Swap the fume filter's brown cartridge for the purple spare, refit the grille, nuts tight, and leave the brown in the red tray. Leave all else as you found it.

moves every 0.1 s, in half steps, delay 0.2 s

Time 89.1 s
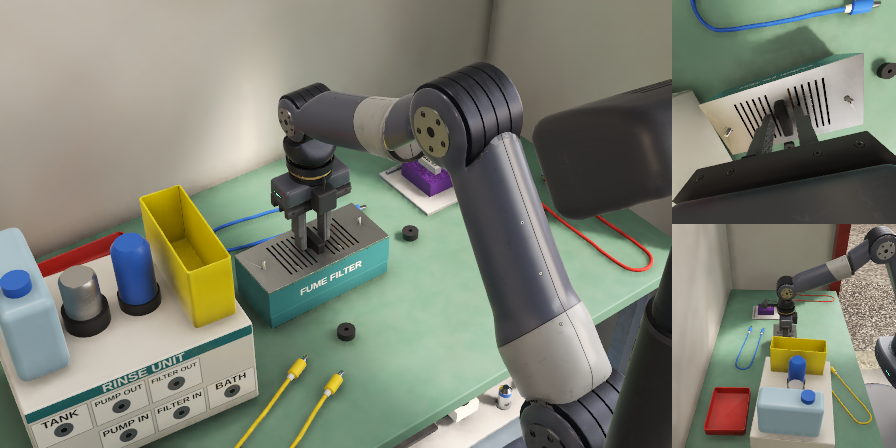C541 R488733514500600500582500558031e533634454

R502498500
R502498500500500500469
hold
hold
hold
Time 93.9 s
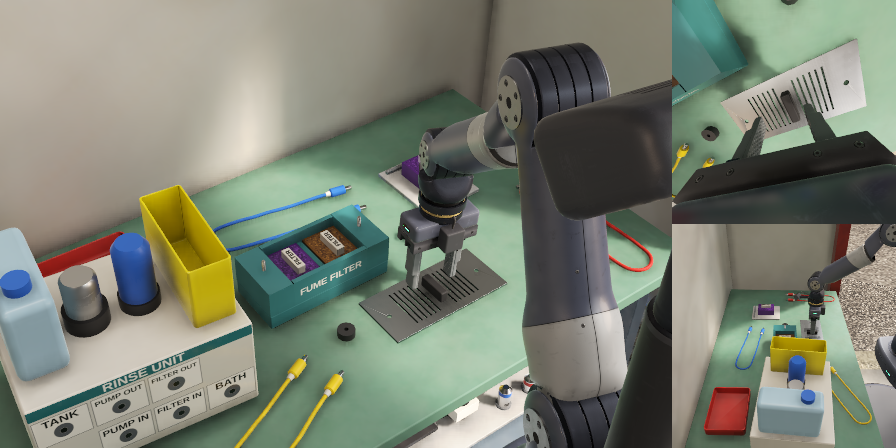C541 R534743507494600496590508544057e555625451

R488450499485534511500
R482452503484534509500
R472458509484534507500
R461466510484534507500
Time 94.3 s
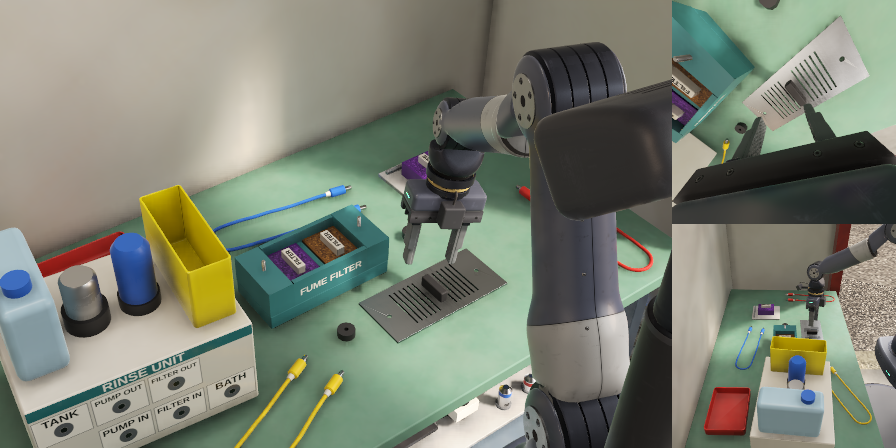C541 R532733506484598488597518518057e558623448

R455476514484532509500
R453486516482532507500
R451492515480532507500
R449494515480532507500
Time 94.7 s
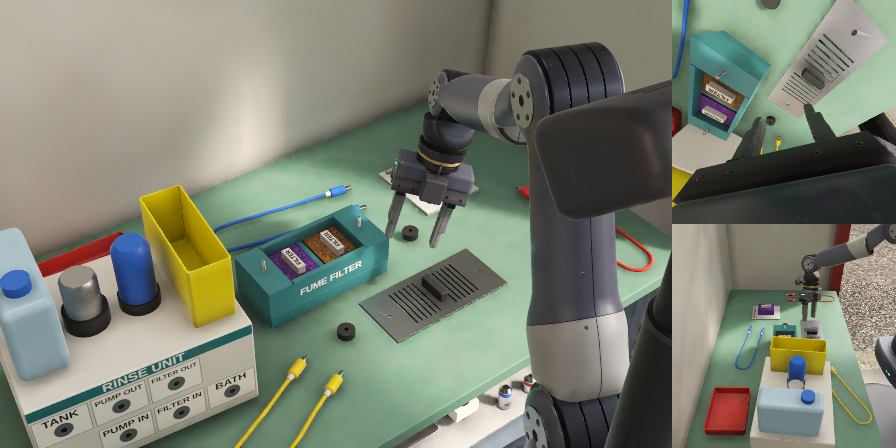C541 R524725509474595482596524490057e557624450

R449494515480532505500
R449494515480532505500
R451494517478530505500
R453494518478530505500
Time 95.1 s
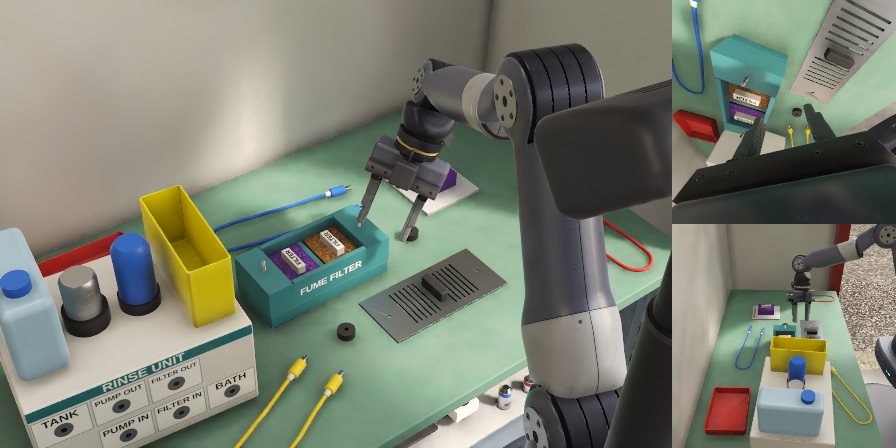C541 R513724512465590475590524463057e554628456

R453494516478530503500
R455494514476528503500
R459498512474528503500
R468502508474528503500
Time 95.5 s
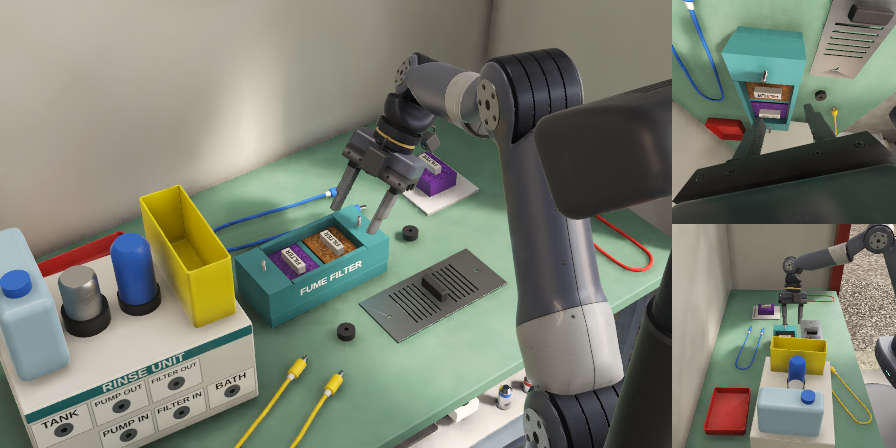C541 R502723516456584469578518440057e551634463

R478506505476526501500
R490512501480522501500
R498514500486516501500
R500510498
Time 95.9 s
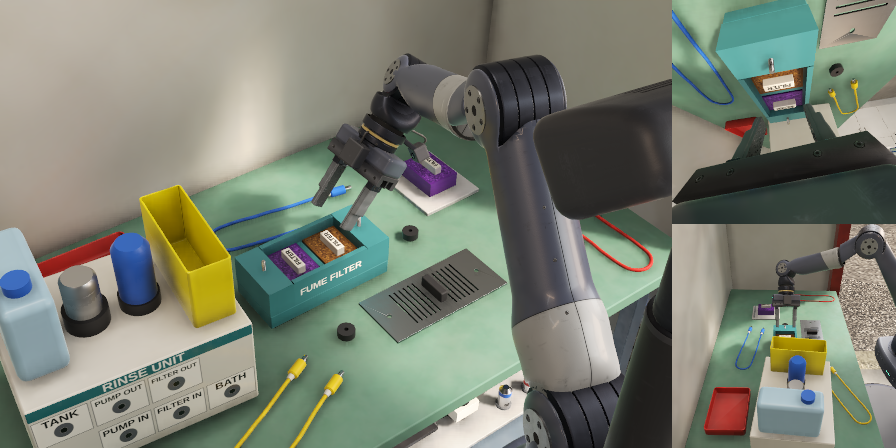C541 R495723518448577463563505423057e548639468

R500504498498502500500
hold
hold
hold
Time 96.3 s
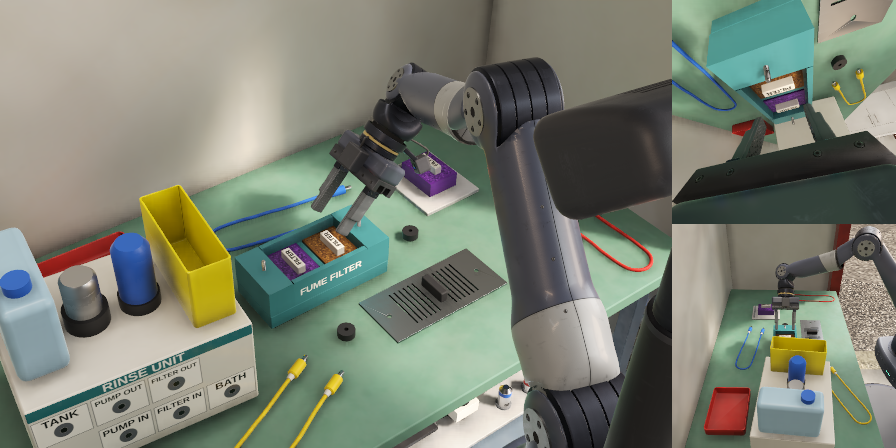C541 R494726518445575462557500418057e548641470

R500518498
R500538496
R502540496
R502530498
R502526498
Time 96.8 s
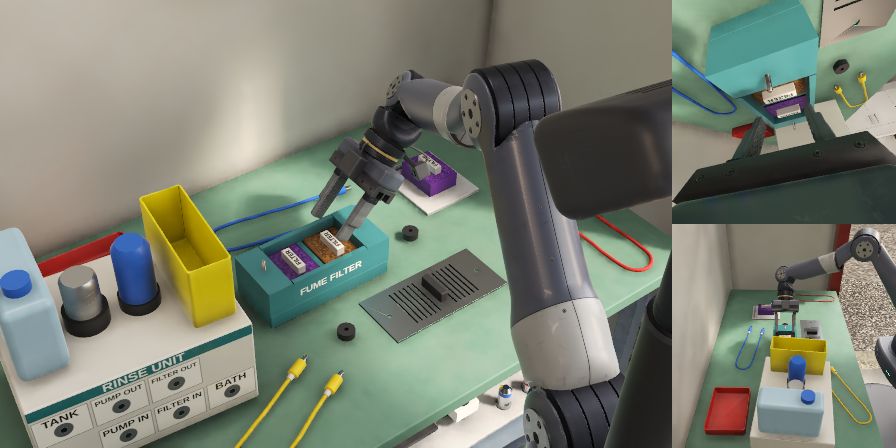C541 R494730518446575462557500418057e548642471

R500522498
R500512498
hold
hold
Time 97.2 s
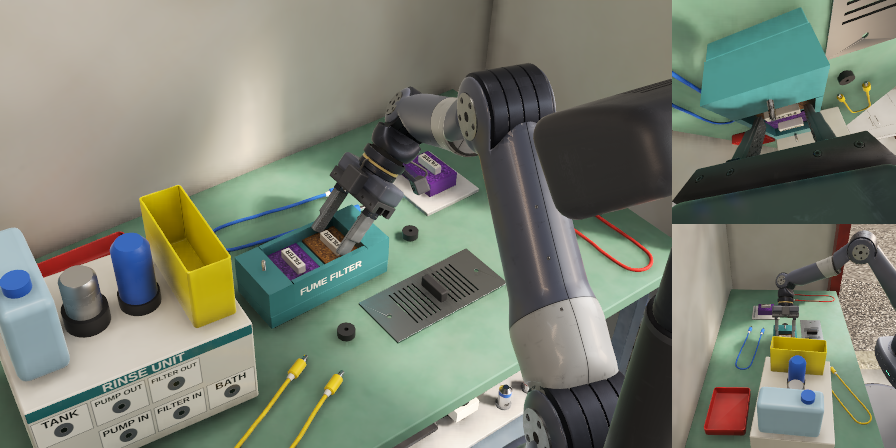C541 R494736518445574461557500418057e547645473

hold
R502498500500500500460
R502498500500500500460
R502500498500500500460
R500500498500500500460
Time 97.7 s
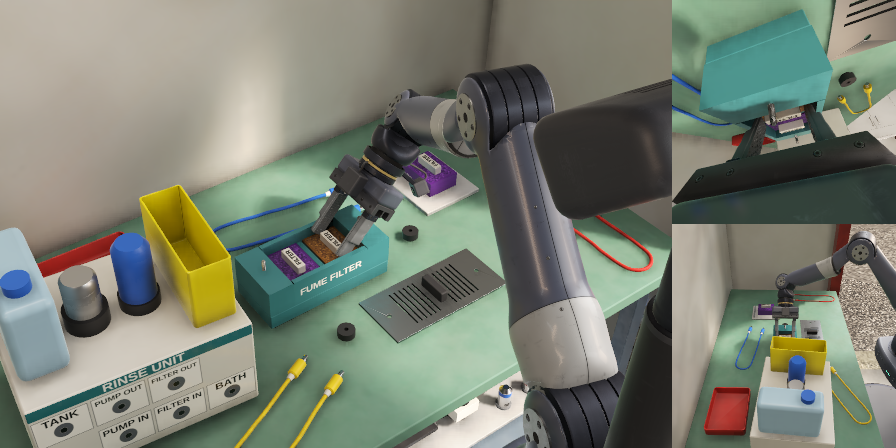C541 R494737518446575462558500418055e547645474

R500500498500500500490
R500500498500500500490
R500488498500500500490
R500466498
R500448498
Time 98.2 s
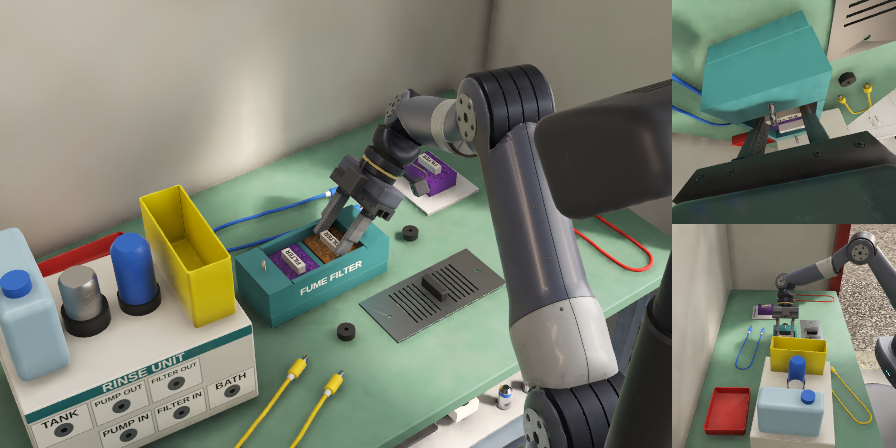C541 R494737518446574461557500418047e547645474

R502440498
R494440502
R478442503
R450458505500504500500
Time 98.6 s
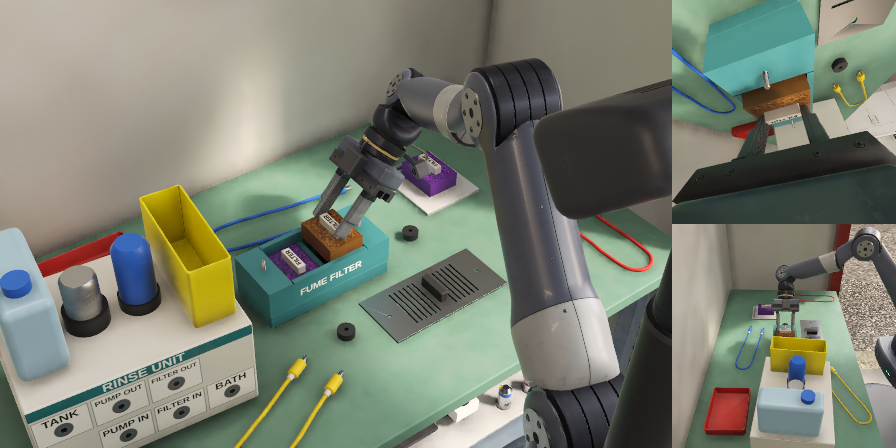C541 R494726518446575462557500418047e548641470

R417482510502508500500
R397500513502510500500
R391504514500512500500
R391502514500512500500
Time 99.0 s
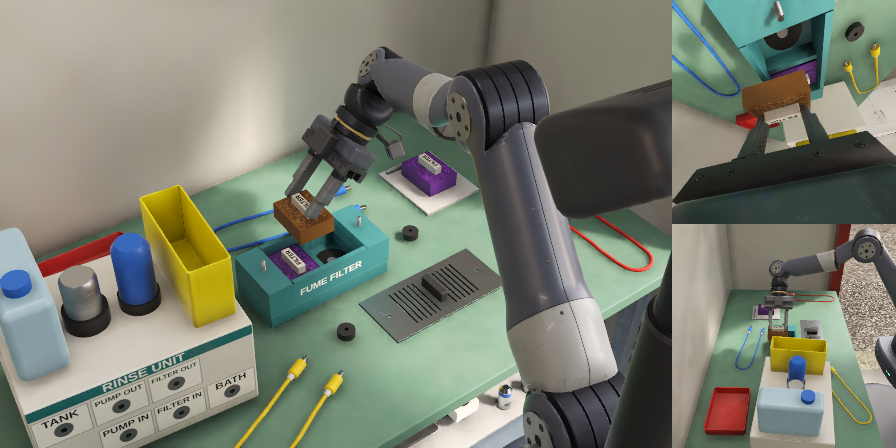C541 R481719520445575464554500416047e544641469

R391502514500512502500
R391502512502512502500
R391504510502510500500
R392500502500510500500
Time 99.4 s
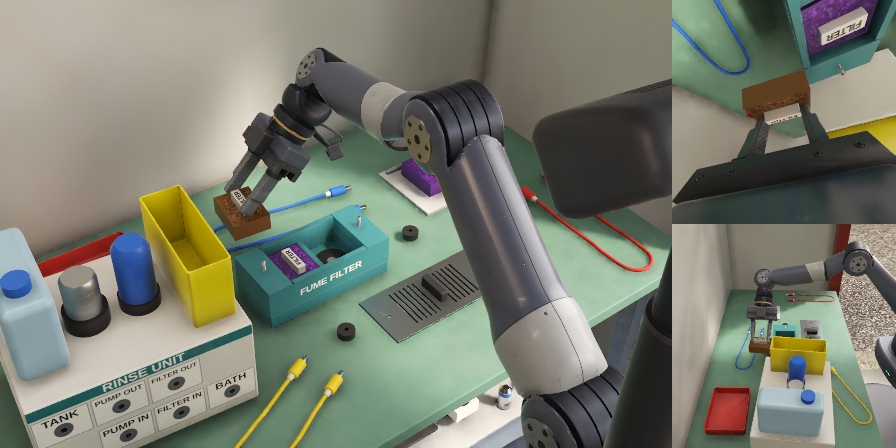C541 R456720523442575469547499412047e533649471

R390500494500512502500
R393496482502512502500
R395494471502512502500
R400494463500512502500
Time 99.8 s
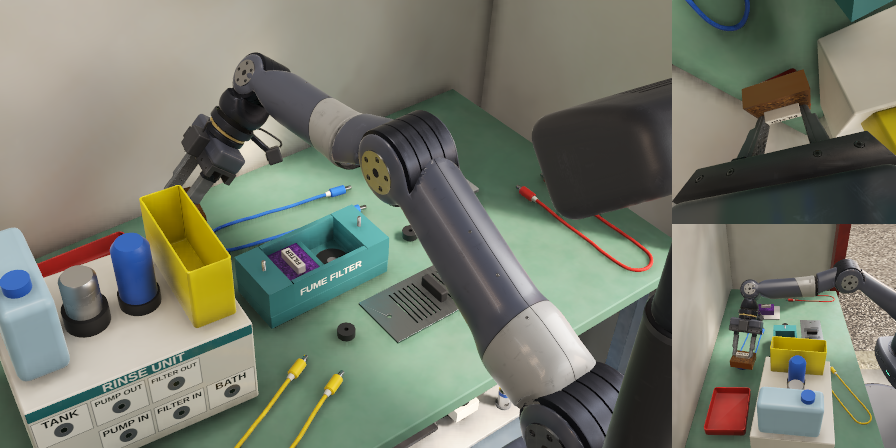C541 R432721523440575473540500408047e520661472

R404498457500512502500
R416516460500510502500
R438542469500510502500
R463554482500508502500
